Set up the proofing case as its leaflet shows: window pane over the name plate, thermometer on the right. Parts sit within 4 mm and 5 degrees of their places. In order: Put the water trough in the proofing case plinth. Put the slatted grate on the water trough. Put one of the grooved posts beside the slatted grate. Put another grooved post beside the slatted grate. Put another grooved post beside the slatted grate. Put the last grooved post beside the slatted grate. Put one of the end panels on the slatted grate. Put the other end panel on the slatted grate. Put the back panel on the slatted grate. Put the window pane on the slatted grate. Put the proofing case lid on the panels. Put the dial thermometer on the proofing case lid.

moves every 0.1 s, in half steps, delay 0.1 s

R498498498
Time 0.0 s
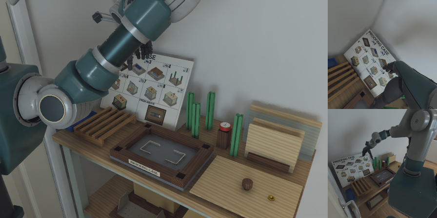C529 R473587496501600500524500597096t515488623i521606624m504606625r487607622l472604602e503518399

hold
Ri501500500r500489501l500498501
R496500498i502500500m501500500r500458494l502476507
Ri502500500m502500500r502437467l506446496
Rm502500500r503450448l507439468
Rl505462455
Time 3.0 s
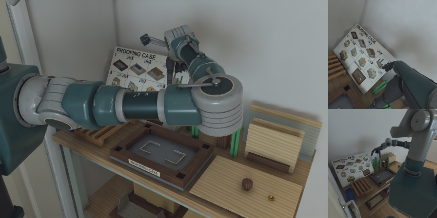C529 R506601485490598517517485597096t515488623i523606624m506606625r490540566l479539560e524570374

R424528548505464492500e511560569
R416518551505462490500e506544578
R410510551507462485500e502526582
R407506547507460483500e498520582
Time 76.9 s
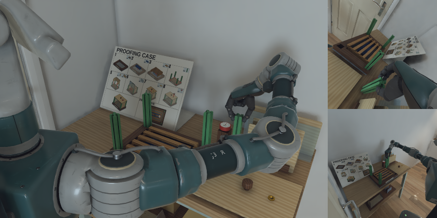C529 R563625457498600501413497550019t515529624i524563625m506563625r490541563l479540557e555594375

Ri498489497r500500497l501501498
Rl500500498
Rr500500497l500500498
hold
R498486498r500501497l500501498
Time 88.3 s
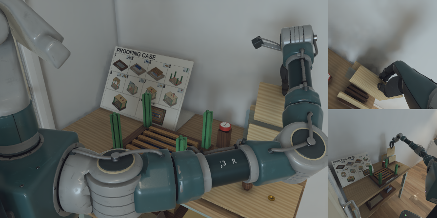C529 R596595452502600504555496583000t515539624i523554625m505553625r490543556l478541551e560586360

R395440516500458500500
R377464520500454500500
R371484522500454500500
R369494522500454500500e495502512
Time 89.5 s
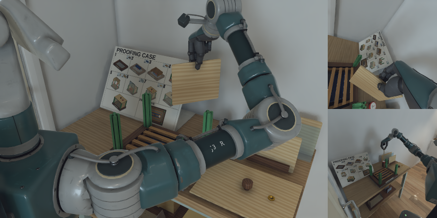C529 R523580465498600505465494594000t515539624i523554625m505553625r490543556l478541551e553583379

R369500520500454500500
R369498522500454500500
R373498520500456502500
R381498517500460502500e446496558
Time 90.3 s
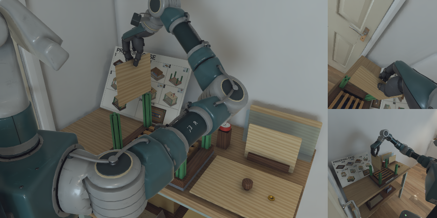C529 R474580474494600504419493558000t515539624i523554625m506553625r490543556l478541551e533581405

R492512497
hold
R498500498
hold
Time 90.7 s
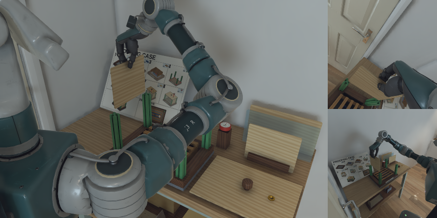C529 R471582475494600504417493555000t515539624i523554625m506553625r490543556l478541551e531583406

hold
hold
hold
hold
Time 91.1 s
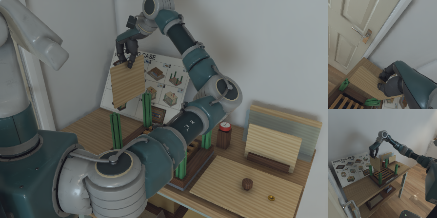C529 R470582475494600504417493555000t515539624i523554625m506553625r490543556l478541551e531583407

hold
R498506498502498498500
R500512496504498498500
R500514496
R498510498
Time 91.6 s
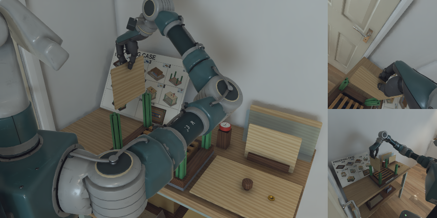C529 R471584475495600505416493554000t515539624i523554625m506553625r490543556l478541551e532583406

R496512498
R496514498
R498516498
R498516498
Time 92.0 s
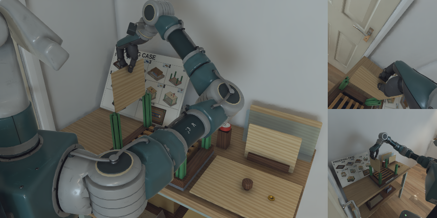C529 R471587475495600505416493554000t515539624i523554625m506553625r490543556l478541551e532585406

R498510496
hold
hold
hold
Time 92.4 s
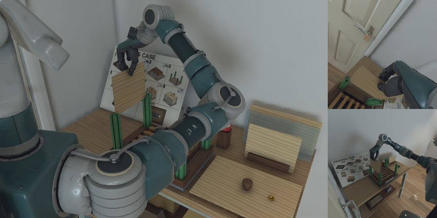C529 R471589475495600505416493554000t515539624i523554625m506553625r490543556l478541551e533587405

hold
R496518498
R496540498
R498562498
R498574498e517538483
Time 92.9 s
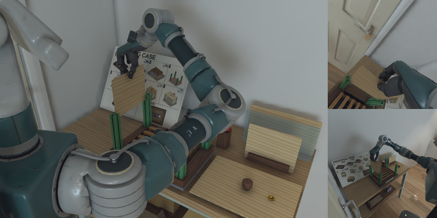C529 R470593475495600505416493554000t515539624i523554625m506553625r490543556l478541551e534589405

R498584498500502500500e517542481
R496586498e513544483
R496582498e509544485
R496568498e507534487
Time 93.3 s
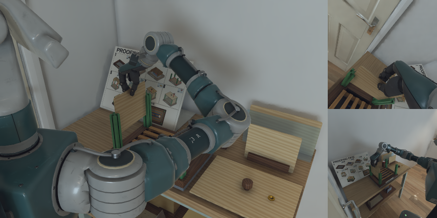C529 R471610475495600505417493555000t515539624i523554625m506553625r490543556l478541551e537598401

R498550496
R498532496
R498514498
hold
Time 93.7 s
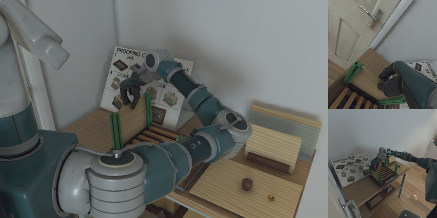C529 R471622475495600505417493555000t515539624i523554625m506553625r490543556l478541551e538604399

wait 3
Rt500508497i499496498m500496498
Rt501500500i500499500m500499500
Rt500499500i500501500m500501500
Rt500499500i500502500m500502500
Rt500498500i500503500m500503500
Rt500498500i500503500m500503500
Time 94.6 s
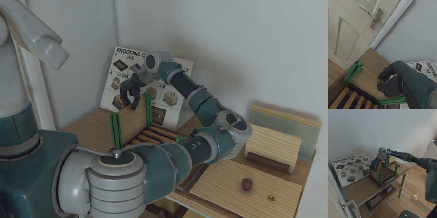C529 R471622475495600505417493555003t515537624i524555625m506555626r490543556l478541551e538604399

R498500498t500496500i500505500m500505500r500498504l500499502
Rr500499503l501498505
Rr500498507l500499504
Rr500500504
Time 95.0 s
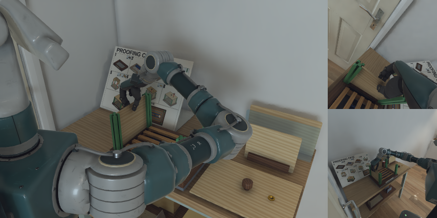C529 R471623475495600505417493555011t515534624i524560625m506560626r490542559l478540553e538604399

Rr500500504l500500502
Rr500500502
Rr500500502
Rl500500502
Rr500500501
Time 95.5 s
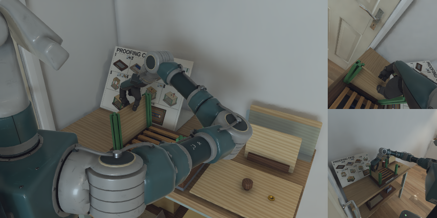C529 R471623475495600505417493555013t515533624i524561625m506561626r490541564l478540557e538604399

R498482498500502500500t500499500m500501500r500499501
R500452498500504500500l501500501
R525436492500514498500r500499501
R569444479500530498500l501499501
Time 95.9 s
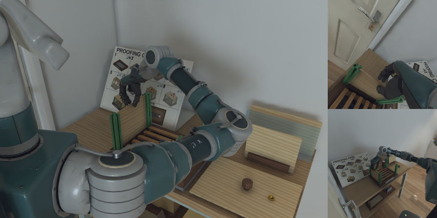C529 R471616475495600505418493557014t515532624i524561625m506562626r490540566l478540559e538602399

R606464468500540500500
R624484464500546502500
R628496464498548500500e557488411
R626498464498548500500
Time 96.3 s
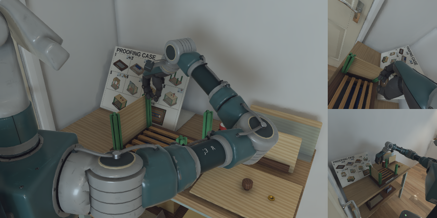C529 R494610468497600506439493579014t515532624i524561625m506562626r490540566l479539560e548598387

R626496464500546500500
R628500464498546498500
R628500464498546498500
R628500464498548500500
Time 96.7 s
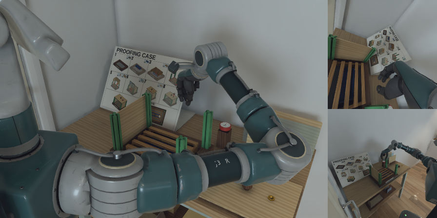C529 R522610461499600506469494595014t515532624i524561625m506562626r490540566l479539560e558596368

R628498464500548500500
R630498464500548498500
R628500464498546498500e509484441
R628500464498546500500
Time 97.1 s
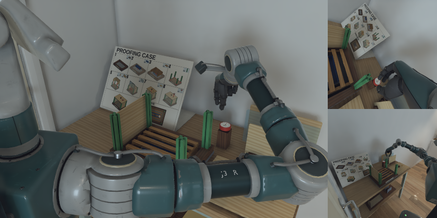C529 R550610453501600506504494600014t515532624i524561625m506562626r490540566l479539560e561594353

R628504464500548500500
R626512464500548498500
R614522467500544498500
R594534473498538500500
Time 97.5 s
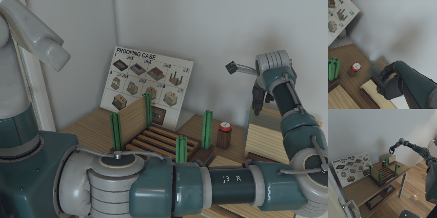C529 R577612446502600505537495593014t515532624i524561625m506562626r490540566l479539560e562592344

R565540481498530500500
R535540489500520498500
R514528495502512498500
R502512496
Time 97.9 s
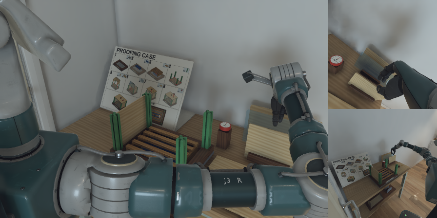C529 R590621442502600504555496584014t515532624i524561625m506562626r490540566l479539560e562592341

R496502498500502500500
hold
hold
hold
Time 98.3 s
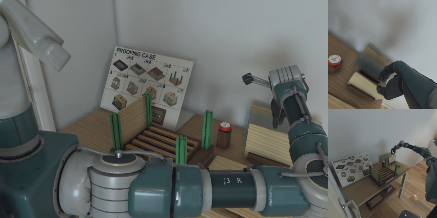C529 R590622442502600504556496583014t515532624i524561625m506562626r490540566l479539560e562593340

R496520498
R496544498
R496552498
R498542498
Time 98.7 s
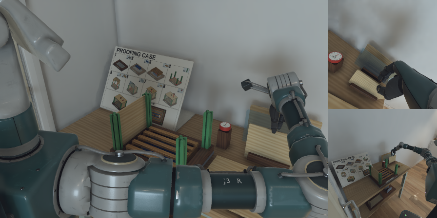C529 R590628442502600504556496583014t515532624i524561625m506562626r490540566l479539560e562593339

R498524498
hold
R496498498
hold
Rt500502500i500497500m500496500
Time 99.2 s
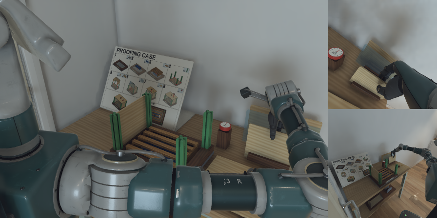C529 R590632442502600504556496583014t515532624i524561625m506562626r490540566l479539560e562593339

Rt500505500i500495500m500494500
Ri500495500
Rt500504500i500495500m500494499
Rt500504500i500495500m500494499
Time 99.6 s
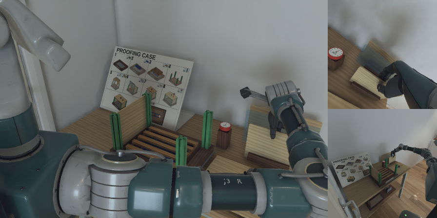C529 R590632442502600504556496583004t515537624i524556626m506556626r490540566l479539560e562593339

Rt500504500i500495500
Rt501504499i499498499m500499499
Rt501511496i499496498m500497498r500500498l500500498
Rt502517493i498494496m499494496r500500497
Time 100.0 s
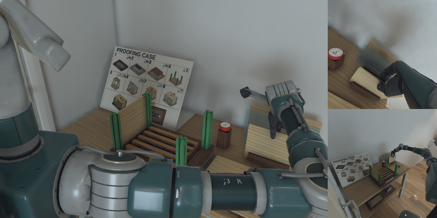C529 R590632442502600504556496583001t515537625i524553626m506554625r490540566l479539560e562593339

Ri498493497m499493496r500500497l501500497
Rt502516494i498491497m499491496r500500497
Rr500500497l501501497
Rr500500497
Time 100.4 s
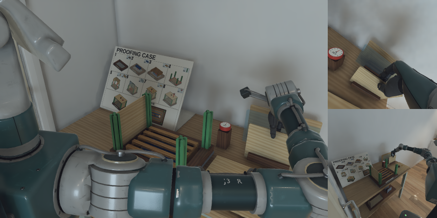C529 R590632442502600504556496583000t515539624i523553626m506553625r490540562l479539557e562593339

Rr500500497l500500498
Rr500500497l500500498
R498494498
R498476498r500501498l500501498
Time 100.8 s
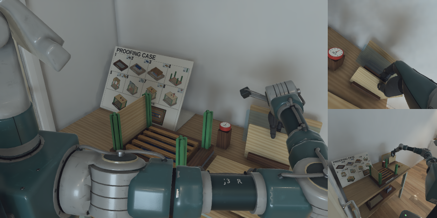C529 R590632442502600504556496583000t515539624i524553626m506553625r491540559l479540553e562593339

R498452500
R498424500
R498404500498500498500r499501499l500501499
R498384500e503486532
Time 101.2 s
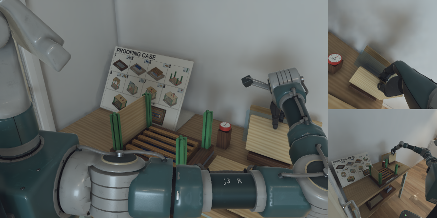C529 R590621442502600504556496583000t515539624i524553626m506553625r491541557l479540552e562593340

R498370500
R498364498500494500500r500502499l500501499
R494368498500484500500
R486370499500468498500
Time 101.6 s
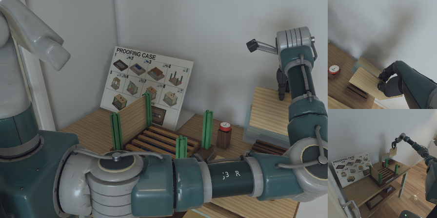C529 R590594442502600504553496584000t515539624i524553626m506553625r490542556l478542551e562589349

R474374498500454498500
R454384496500448500500
R435394493500446500500
R413412493502444500500
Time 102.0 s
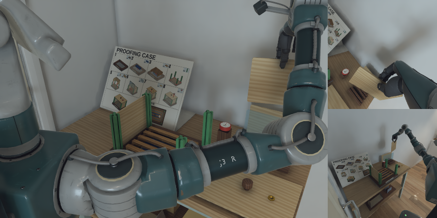C529 R583569442500600504523496597000t515539624i524553626m506553625r490543556l478542551e559581362

R395432492502444500500e488468525
R383454491500444500500
R377472490500446500500
R373492492500446502500e495508516
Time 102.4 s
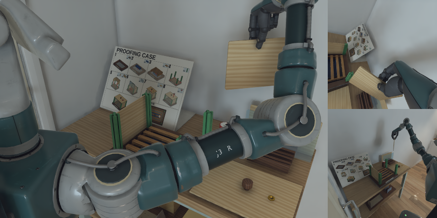C529 R561556440499600506481494598000t515539624i524553626m506553625r490543556l478542551e557575368

R373508492500444502500e500508502
R377530492500444504500
R387552491500444504500
R413578493500446504500
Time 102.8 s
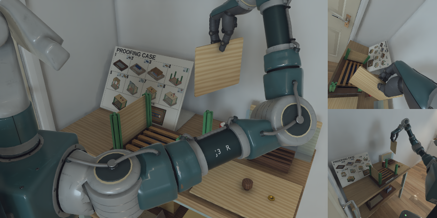C529 R535559439497600506444493583000t515539624i524553626m506553625r490543556l478542551e556576370

R439594495498450504500
R467590495498460502500
R484572497500470502500
R492548497500482502500
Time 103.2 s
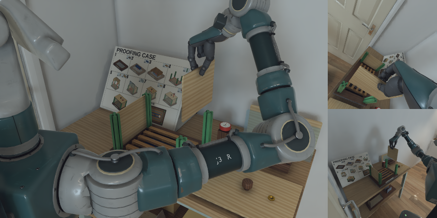C529 R525577438495600505420493560000t515539624i524553626m506553625r490543556l478542551e558587369

R496530498
R496514498
hold
hold
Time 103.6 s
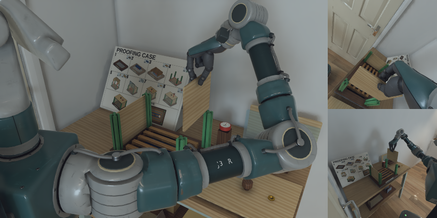C529 R524583438494600504417493555000t515539624i524553626m506553625r490543556l478542551e558590367

hold
hold
hold
hold
R498508498
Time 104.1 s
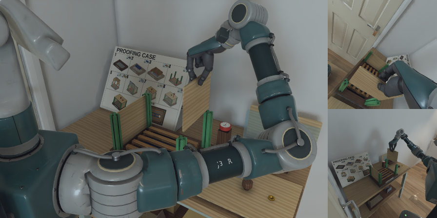C529 R524583438494600504417493555000t515539624i524553626m506553625r490543556l478542551e558590367

R500518498
R500522498
R498520498
R496518498e505502484
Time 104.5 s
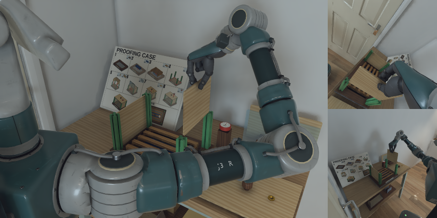C529 R525586438494600504417493555000t515539624i524553626m506553625r490543556l478542551e559592366

R496516498
R498508498
hold
R498500498
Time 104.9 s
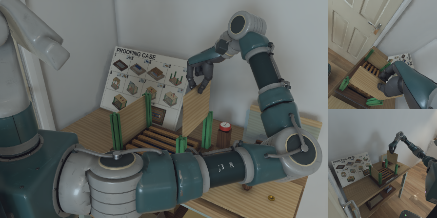C529 R525589439494600504417493555000t515539624i524553626m506553625r490543556l478542551e559592363

hold
hold
hold
R498516498
R496538498
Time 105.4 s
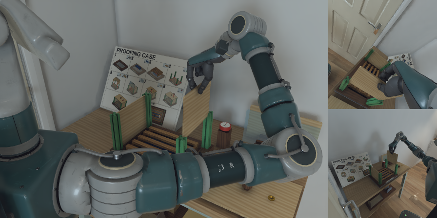C529 R525589438494600504417493555000t515539624i524553626m506553625r490543556l478542551e559592363

R496560496
R498574496500500502500
R498584498
R496588498
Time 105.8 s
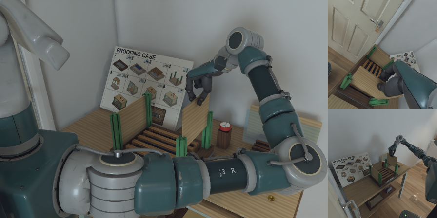C529 R524601438494600504417492555000t515539624i524553626m506553625r490543556l478542551e561596357

R496580498t501516494
R496568496
R498550496
R498532498
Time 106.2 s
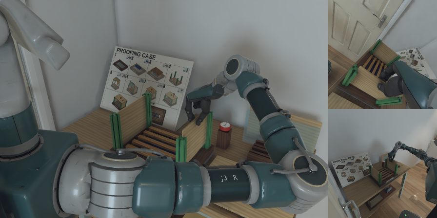C529 R524618439493600504417492555000t515539624i524553626m506553625r490543556l478542551e561599351

R498514498
R496504498
hold
hold
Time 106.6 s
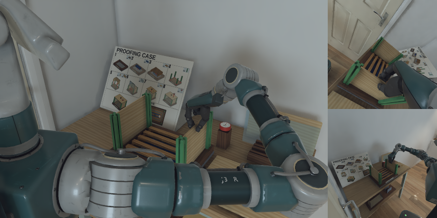C529 R524622439493600505417492555000t514539624i524553626m506553625r490543556l478542551e561600349

hold
R498502498t501508497i499496498m500496498
Rt499500500i500499500m500499500
Rt500499500i500501500m500501500
Rt500499500i500502500m500502500
Rt500499500i500503500m500503500
Rt500498500i500503500m500503500
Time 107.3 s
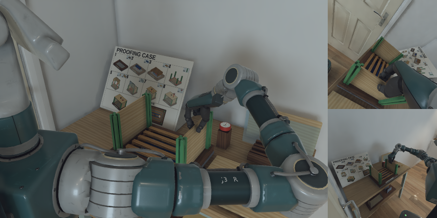C529 R524623439493600504417492555003t514537624i524555626m506555626r490543556l478542551e561600350

Rt501495500i500506500m500506500r500499504l500498503
Rt501497500
Rr500497504l501498506
Rr500499505l500500504
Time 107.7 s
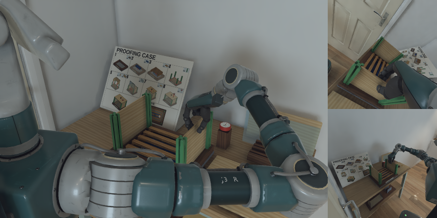C529 R524623439493600504417492555012t515533624i524560626m506561625r490542559l478540553e561600349

Rr500499505l500500502
Rr500500504l500500502
hold
Rr500500502
Rr500500501l501500501
